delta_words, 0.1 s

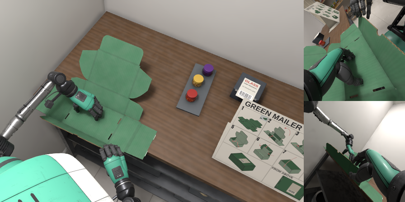R -128 1067 397, -35 61 71, -26 -79 55, 31, tips 15 24 124, 21 70 125, 4 70 125, -13 70 122, -28 72 109. L -224 1107 597, 2 100 1, -93 1 36, 79, tips 15 1 124, 21 -92 125, 4 -93 125, -13 -94 121, -27 -92 108. Base. Camera 1124, 4 85 52, 100 -5 0

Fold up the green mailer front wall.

R down 1 away 2 tipaway 0 open 1t500500500i500500500m500500500l500500500 L left 1 down 11 tipaway 0 close 1t500499500i500499500m500501500r500500500l499498499 B500500500
